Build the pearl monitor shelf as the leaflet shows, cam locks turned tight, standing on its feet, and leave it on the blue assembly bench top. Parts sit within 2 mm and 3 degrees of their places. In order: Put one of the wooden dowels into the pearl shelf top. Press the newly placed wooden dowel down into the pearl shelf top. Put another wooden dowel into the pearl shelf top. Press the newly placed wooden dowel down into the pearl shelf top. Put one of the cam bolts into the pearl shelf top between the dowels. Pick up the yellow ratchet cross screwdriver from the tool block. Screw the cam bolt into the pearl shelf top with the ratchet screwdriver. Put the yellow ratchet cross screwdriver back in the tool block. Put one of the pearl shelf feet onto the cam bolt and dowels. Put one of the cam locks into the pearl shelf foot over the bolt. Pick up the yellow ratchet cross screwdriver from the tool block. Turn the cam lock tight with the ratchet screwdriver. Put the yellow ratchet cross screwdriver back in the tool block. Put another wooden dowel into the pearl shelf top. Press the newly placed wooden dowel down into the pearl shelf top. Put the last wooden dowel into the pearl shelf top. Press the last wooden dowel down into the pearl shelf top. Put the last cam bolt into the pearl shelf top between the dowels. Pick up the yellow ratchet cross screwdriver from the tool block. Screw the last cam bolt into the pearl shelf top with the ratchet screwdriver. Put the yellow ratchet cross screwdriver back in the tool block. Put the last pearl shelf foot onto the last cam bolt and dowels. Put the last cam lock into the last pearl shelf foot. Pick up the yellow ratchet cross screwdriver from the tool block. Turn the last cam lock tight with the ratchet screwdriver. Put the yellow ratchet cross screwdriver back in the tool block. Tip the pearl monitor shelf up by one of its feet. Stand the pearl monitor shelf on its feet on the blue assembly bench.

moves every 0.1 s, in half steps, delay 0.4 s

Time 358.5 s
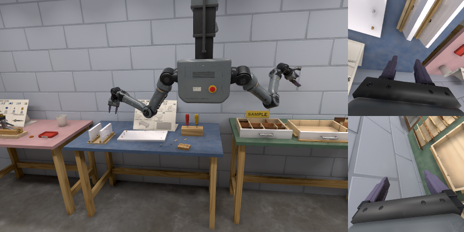C518 R759571670580555523480561423094e673594605 L356631683470593523405472488046e448612632

L479536444485516479500
L487524462490510486500
L494512481494504493500
hold
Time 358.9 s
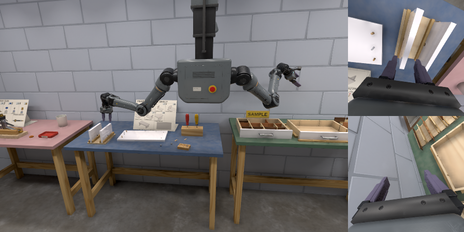C518 R759571670580555523480561423094e673594605 L348644664491599506401490509046e437606627

hold
L500516500
L498532501
L500550500
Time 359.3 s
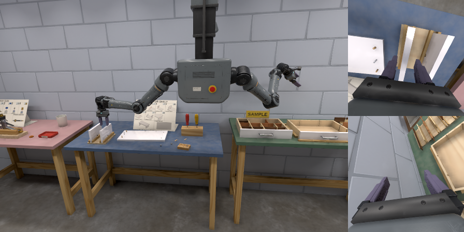C518 R759571670580555523480561423094e673594605 L346648657500600500401500516046e430601625

L499560498
L501566498
L499564498
L500556500
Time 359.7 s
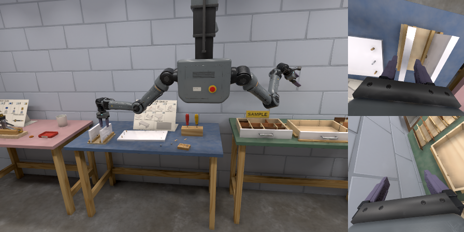C518 R759571670580555523480561423094e673594605 L346653657500600500401500516046e430601625

L500544500
L500530500
L500520500
L500510500
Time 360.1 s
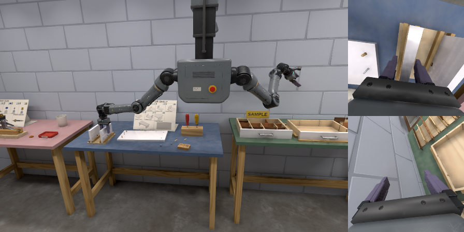C518 R759571670580555523480561423094e673594605 L346668656500600500401500516046e429600624

L500504500
hold
L500500500500500500460
L500500500500500500460
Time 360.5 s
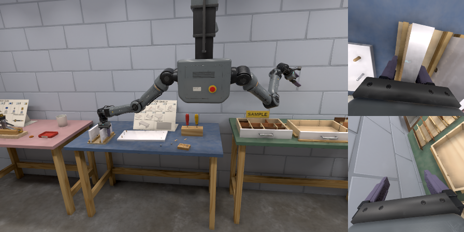C518 R759571670580555523480561423094e673594605 L346674656500600500401500516046e428599624

L500500500500500500460
hold
L500500500500500500460
L500500500500500500472
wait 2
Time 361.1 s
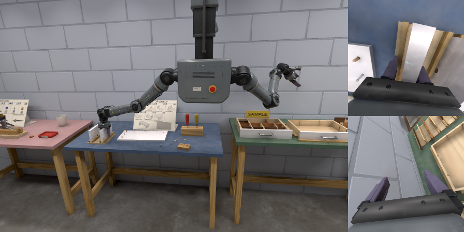C518 R759571670580555523480561423094e673594605 L346674656500600500401500516035e428599624

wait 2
L498480501
L501460502
L513446509
L532446517502498501500
L564464533502496501500
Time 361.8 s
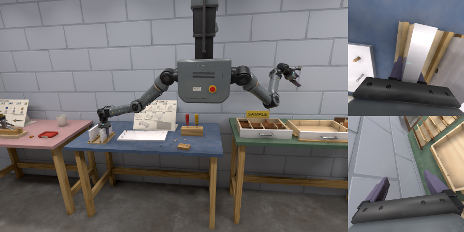C518 R759571670580555523480561423094e673594605 L346674656500600500401500516022e428599624

L590486544500494500500
L595496547
L586496543499496498500
L564494533501496496500
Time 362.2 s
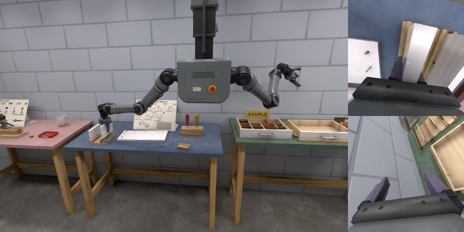C518 R759571670580555523480561423094e673594605 L349664658499600501401499515022e434604624

L542496523
L520498511
hold
L498498501
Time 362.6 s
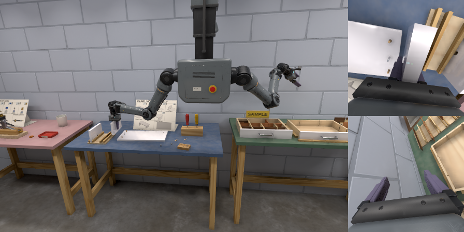C518 R759571670580555523480561423094e673594605 L369661667498600500401498512022e449615625

hold
hold
hold
L514506498498498501500
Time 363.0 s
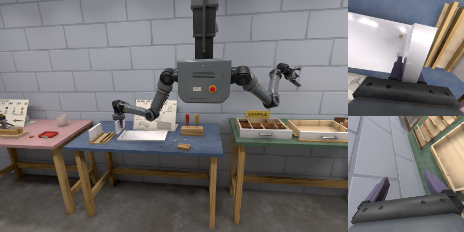C518 R759571670580555523480561423094e673594605 L375661670500600501401500511022e453617626

L529514498
L532518497
L526520496
L514518498
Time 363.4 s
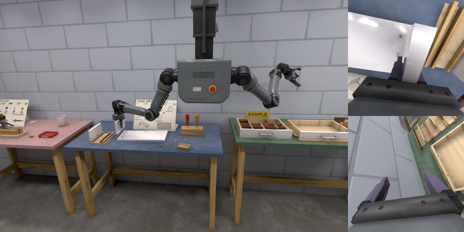C518 R759571670580555523480561423094e673594605 L375661670500600501401500511022e453617626

L506518500
L502520501
L504520499
L506520498
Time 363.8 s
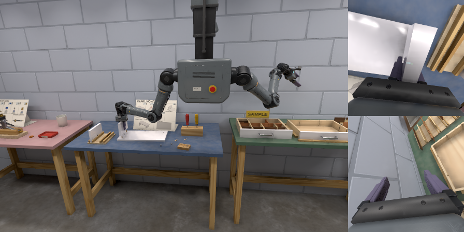C518 R759571670580555523480561423094e673594605 L381666669500600500401500510022e458619623

L508524498
L511528495
L513532494
hold
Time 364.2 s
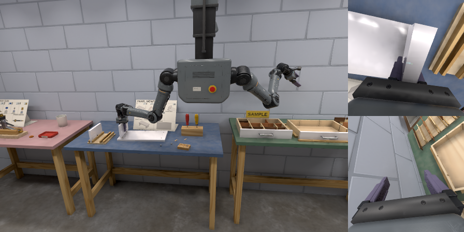C518 R759571670580555523480561423094e673594605 L381669669500600500401500510022e459620622

L513530494
hold
hold
L515532493
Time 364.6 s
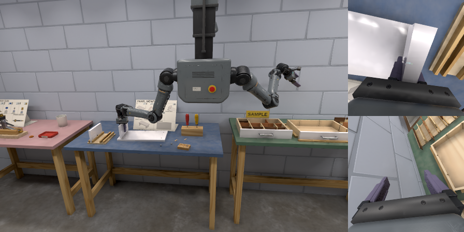C518 R758572671580555523480561423094e673594605 L381670669500600500401500510022e459620622

L517536493
L519540492
L521540492
L520540490494500500500
L520540490482500501500
L520542490477500501500
L520540490
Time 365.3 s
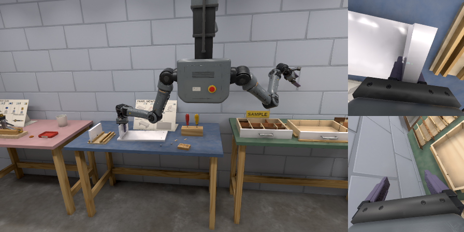C518 R758572671580556523480561423094e673594605 L381670669500600500401500510022e460620622

L520544490492500500500
L521544492506500498500
L521544492516500497500
L521542492522500498500
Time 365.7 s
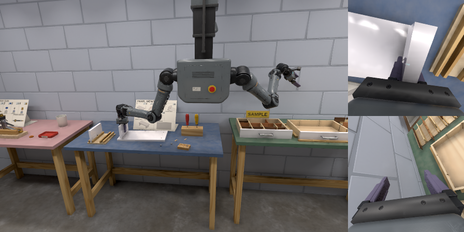C518 R758572671580556523480561423094e673594605 L381671669500600497401500510022e458620621

L521542492520498498500
hold
L521544492512498498500
L521542492496498499500
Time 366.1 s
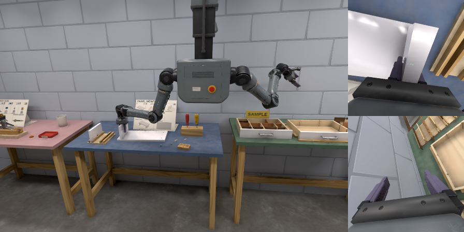C518 R758572671580555523480561423094e673594605 L381671669500600501401500511022e460621622

L520542490485498500500
L521542487480498502500
L521542487478500502500
L521544485
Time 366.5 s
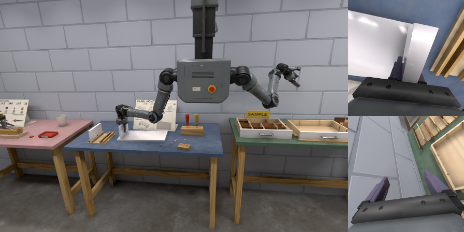C518 R758572671580555523480561423094e673594605 L381671669500600501401500511022e460621622

L519544488487500500500
L520544490502500499500
L520544490512500498500
L521544492520500498500
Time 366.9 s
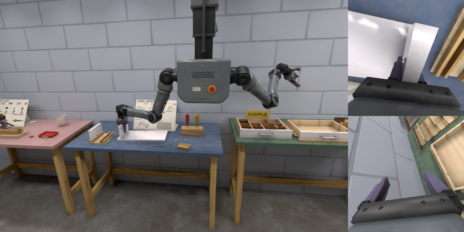C518 R758572671580556523480561423094e673594605 L381672669500600499401500510022e459620621

L521544492522500498500
hold
L521544492512500498500
L520544490498500499500
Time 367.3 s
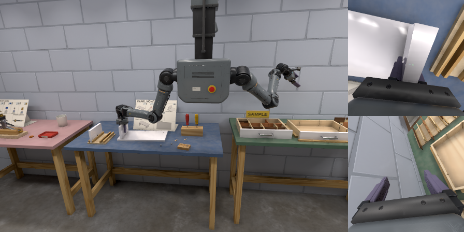C518 R758572671580556523480561423094e673594605 L381672669500600501401500510022e460621622

L520544490485500500500
L521544487478500502500
L521544487478500502500
hold
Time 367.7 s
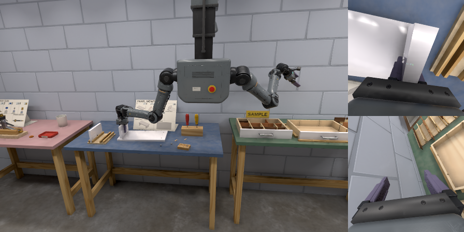C518 R758572671580555523480561423094e673594605 L381672669500600501401500510022e460621622

L519546488485500500500
L520546490502500499500
L520546490512500498500
L521544492520500498500
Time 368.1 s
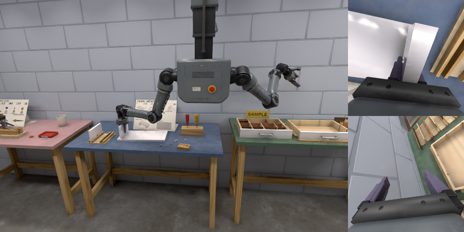C518 R758572671580556523480561423094e673594605 L381672669500600499401500510022e459620621

L521544492522500498500
hold
L521546492512500498500
L520544490498500499500
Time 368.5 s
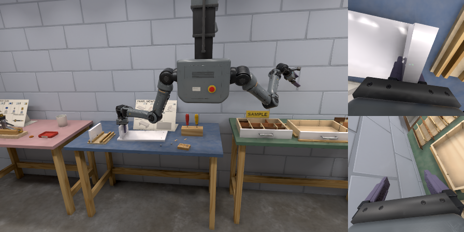C518 R758572671580556523480561423094e673594605 L381672669500600501401500510022e460621622

L520544490485500500500
L521544487478500502500
L521544487478500502500
hold
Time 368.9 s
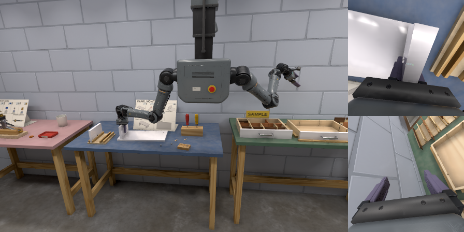C518 R758572671580555523480561423094e673594605 L381672669500600501401500510022e460621622

L519544488484500501500
L519546488496500499500
L520546490502500499500
hold
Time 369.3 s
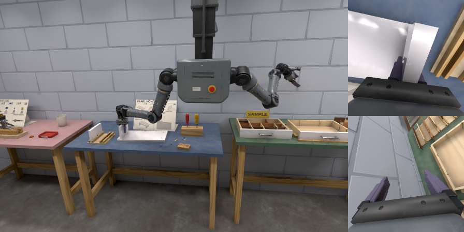C518 R758572671580556523480561423094e673594605 L381672669500600499401500510022e459620621

hold
L520546490502500499500
L521546492512500498500
L521546492522500498500
L521546492522500498500
L521546492518500499500
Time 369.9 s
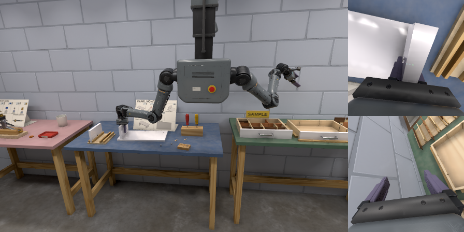C518 R758572671580556523480561423094e673594605 L381672669500600499401500510022e459620622

L521544492506500498500
L520544490492498500500
L519544488482498501500
L519544488477500501500
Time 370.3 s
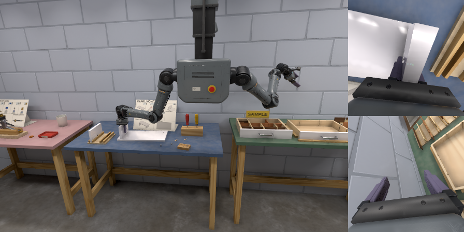C518 R758572671580556523480561423094e673594605 L381672669500600501401500510022e460621622

L521544485478500502500
L519544488480500502500
L520546490494500500500
L520544490508500500500
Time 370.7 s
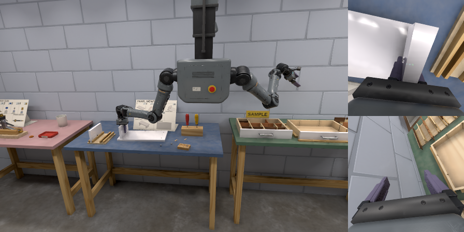C518 R758572671580555523480561423094e673594605 L381673669500600500401500510022e459620622

L521544492516500499500
L521544492522500498500
hold
L521544492
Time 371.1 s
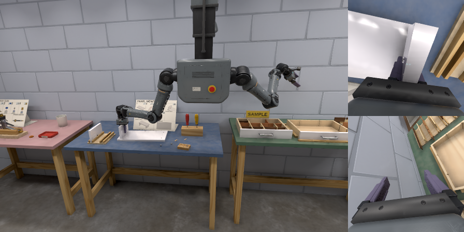C518 R758572671580556523480561423094e673594605 L381673669500600499401500510022e459620622

L521544492508500498500
L520546490500500500500
L520546490496500501500
hold
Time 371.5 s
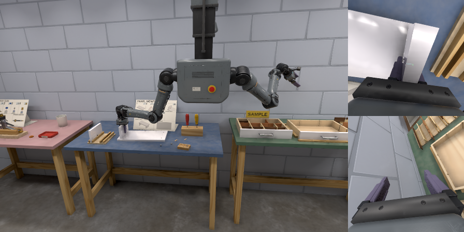C518 R758572671580556523480561423094e673594605 L381673669500600501401500510022e460621622

hold
L510526493
L501510498498500501524
L499506498
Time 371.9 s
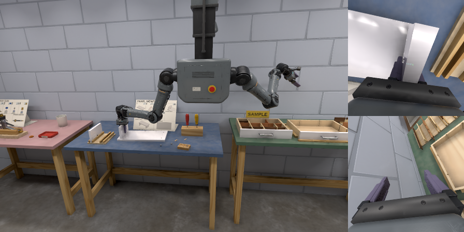C518 R758572671580555523480561423094e673594605 L381673669500600501401500510022e460621622

hold
L499506498498500501500
hold
L500506500498500501500
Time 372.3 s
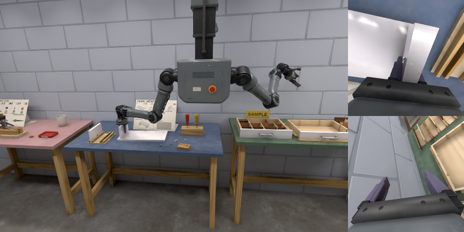C518 R759571670580555523480561423094e673594605 L381673669500600501401500510022e459620623

L500502500
L502486499
L502464499
L500436500
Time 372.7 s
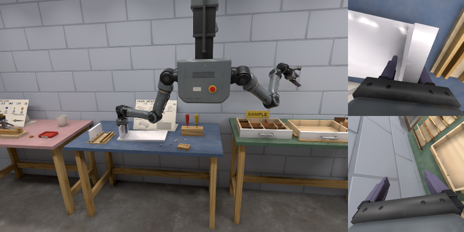C518 R759571670580555523480561423094e673594605 L381673669500600500400500510046e459620622

L500414500498502501484
L502406501499506504500
L512412505500514508500
L532440509502532520500
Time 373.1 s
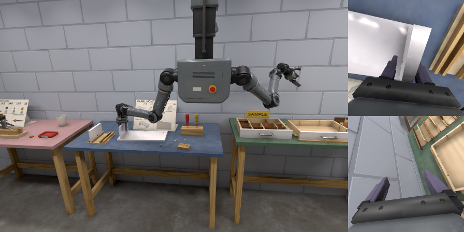C518 R759571670580555523480561423094e673594605 L382667669500600500400500510046e459620623

L551470516503548530500
L566498520500554535500
L571512522497556539500
L571528522493554540500
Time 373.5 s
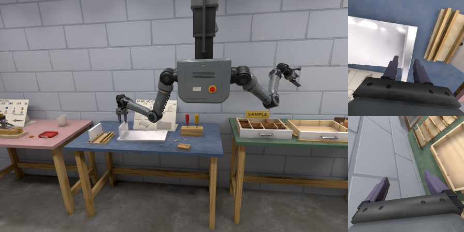C518 R759571670580555523480561423094e673594605 L383647670494600501402494519034e459620625

L567542522491552538500
L558548518487546533500
L546548513486538529500
L530540510490528522500
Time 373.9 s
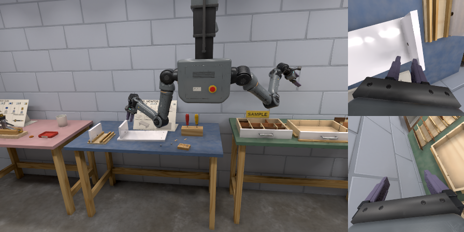C518 R759571670580555523480561423094e673594605 L398646675467594508423469556030e471626611

L518530503493518512500
L509516502497510505500
hold
L500502500
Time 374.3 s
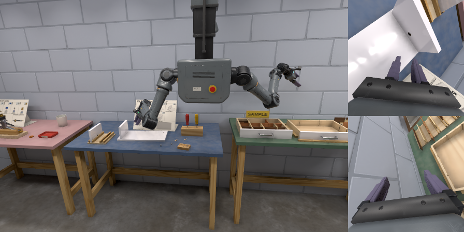C518 R759571670580555523480561423094e673594605 L410656678447584512454460579030e453617584

hold
B499500500
B493500502
B482499505
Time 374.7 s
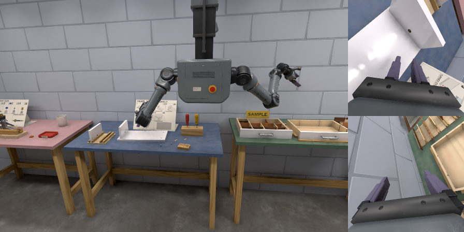C518 R759571670580555523480561423094e673594605 L411659678445582514461460583030e443611581

B469498508
B457497510
B447497513
B442496515
B439496515
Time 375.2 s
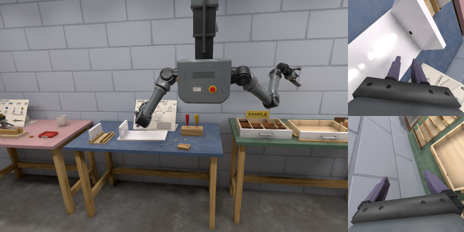C518 R758571669580555524481561423094e673594603 L410659675445582514460460582030e443611577

B439496515
B442496514
B448497513
B456497511
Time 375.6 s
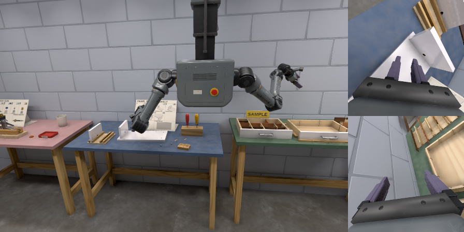C518 R752571654579555526484561422094e669594586 L404659647445582511457460581030e441611551

B467498509
B479499505
hold
hold
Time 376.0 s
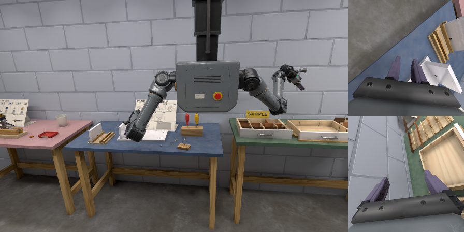C518 R746571637578555530487561421094e666594565 L399659614444582509454460579030e439611520

hold
hold
hold
hold
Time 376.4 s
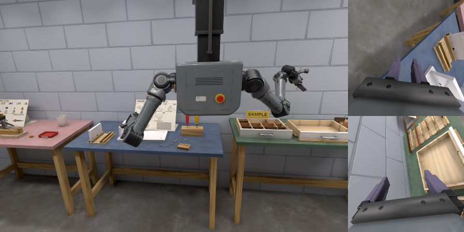C518 R743571630577555531488561421094e665594557 L397659601444582508452460578030e439611508

hold
L516502504507494494500
L533504505516488489500
L555508511524480482500
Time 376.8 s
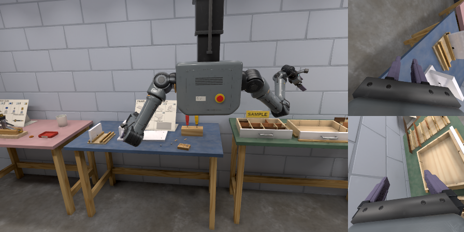C518 R744571631577555531488561421094e665594557 L397659602444582508452460578030e439611509

L571510514532470474500
L587508520539464470500
L596510521541460469500
L600510520540456467500
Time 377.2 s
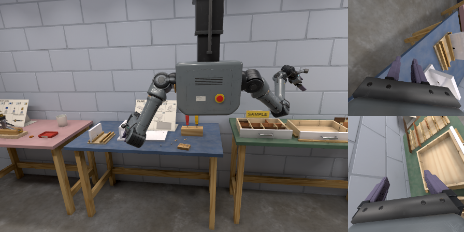C518 R743571631577555531488561421094e665594557 L400659603447584510447458574030e443613508

L601508522540454467500
L603508523541454469500
L603508523541454471500
L603506523542452473500
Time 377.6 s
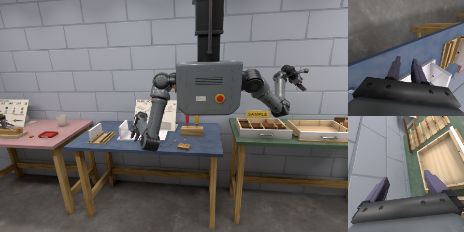C518 R744571631577555531488561421094e665594557 L419661607462590523422456544030e464621508

L601506524540452473500e457486483
L592506521537458476500
L582506517532464480500
L559504509523472487500
